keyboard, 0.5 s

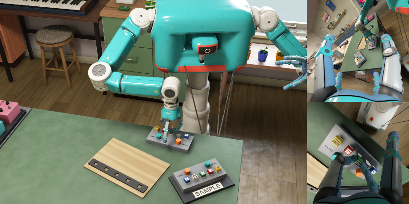R 51 1065 1167, 1 100 0, 92 -1 -38, 12, tips 0 -12 123, 85 0 117, 0 13 123, -75 0 122. L 485 803 1179, -96 21 -16, -17 -3 98, 126, tips 0 73 123, 73 0 123, 0 -73 123, -73 0 123. Base. Camera 1125, -1 62 79, 100 2 0

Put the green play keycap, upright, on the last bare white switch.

R> a1 f2 x12
